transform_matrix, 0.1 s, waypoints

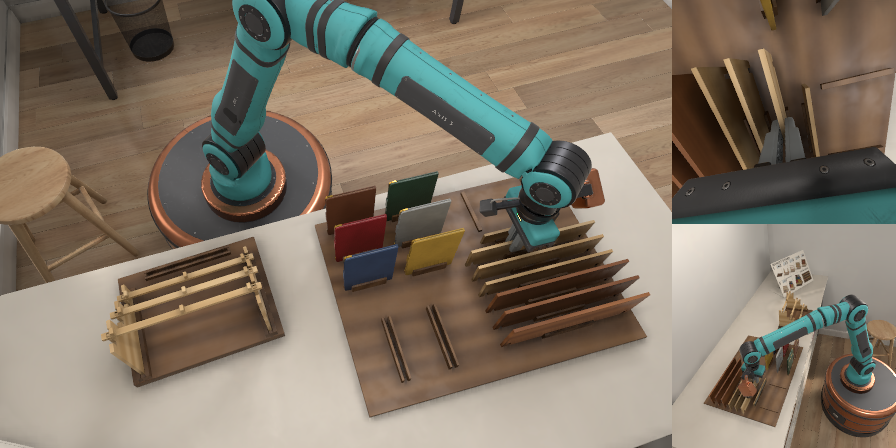R 748 358 62, 0 0 -100, -97 23 -1, 5. Base. Camera 998 -154 930, -45 23 -86, 47 88 -1
matrix: -0.228 -0.974 0.005 0.748 -0.974 0.228 -0.002 0.358 0.001 -0.005 -1.000 0.062; gripper: 0.005
base: 0.000 0.000 0.000

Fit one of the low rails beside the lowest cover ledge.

matrix: -0.218 -0.976 0.003 0.748 -0.976 0.218 -0.011 0.358 0.010 -0.005 -1.000 0.132; gripper: 0.000
